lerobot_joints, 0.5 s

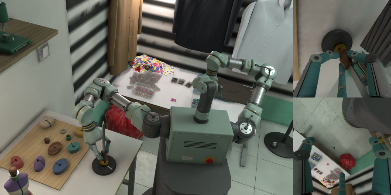R joints 117 29 -86 114 -101 117 138, 380 -95 170, 0 0 -100, 0 100 0, 142, tips 0 -82 147, 71 41 147, -71 41 147. L joints 93 46 72 131 -89 -109 -23, -39 450 80, -19 -37 -91, 56 -80 21, 29, tips 0 25 146, 15 -9 143, -22 -13 147. Torso joints 172. Base. Camera -988 294 1191, 79 -3 -62, 3 -100 8
{"right_j1.pos": 116.5, "right_j2.pos": 29.4, "right_j3.pos": -86.2, "right_j4.pos": 114.5, "right_j5.pos": -101.2, "right_j6.pos": 117.1, "right_j7.pos": 137.9, "right_grip.pos": 100, "right_thumb_x.pos": 0.0, "right_thumb_y.pos": -81.8, "right_thumb_z.pos": 146.7, "right_index_x.pos": 70.7, "right_index_y.pos": 40.8, "right_index_z.pos": 146.7, "right_middle_x.pos": -70.7, "right_middle_y.pos": 40.8, "right_middle_z.pos": 146.7, "left_j1.pos": 92.8, "left_j2.pos": 45.7, "left_j3.pos": 72.0, "left_j4.pos": 131.1, "left_j5.pos": -89.2, "left_j6.pos": -108.8, "left_j7.pos": -22.6, "left_grip.pos": 20, "left_thumb_x.pos": 0.0, "left_thumb_y.pos": 24.5, "left_thumb_z.pos": 146.2, "left_index_x.pos": 15.0, "left_index_y.pos": -8.7, "left_index_z.pos": 143.4, "left_middle_x.pos": -22.2, "left_middle_y.pos": -13.0, "left_middle_z.pos": 146.5, "t1.pos": 171.9, "forward.pos": 0.0, "left.pos": 0.0, "turn_left.pos": 0.0}

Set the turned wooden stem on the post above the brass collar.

{"right_j1.pos": 116.6, "right_j2.pos": 29.4, "right_j3.pos": -86.2, "right_j4.pos": 114.4, "right_j5.pos": -101.2, "right_j6.pos": 117.2, "right_j7.pos": 137.8, "right_grip.pos": 100, "right_thumb_x.pos": 0.0, "right_thumb_y.pos": -81.8, "right_thumb_z.pos": 146.7, "right_index_x.pos": 70.7, "right_index_y.pos": 40.8, "right_index_z.pos": 146.8, "right_middle_x.pos": -70.7, "right_middle_y.pos": 40.8, "right_middle_z.pos": 146.8, "left_j1.pos": 90.8, "left_j2.pos": 45.3, "left_j3.pos": 76.7, "left_j4.pos": 132.0, "left_j5.pos": -86.9, "left_j6.pos": -106.7, "left_j7.pos": -23.0, "left_grip.pos": 10, "left_thumb_x.pos": 0.0, "left_thumb_y.pos": 22.1, "left_thumb_z.pos": 144.7, "left_index_x.pos": 14.7, "left_index_y.pos": -8.5, "left_index_z.pos": 143.2, "left_middle_x.pos": -18.6, "left_middle_y.pos": -9.0, "left_middle_z.pos": 144.5, "t1.pos": 171.4, "forward.pos": 0.1, "left.pos": 0.0, "turn_left.pos": 0.0}
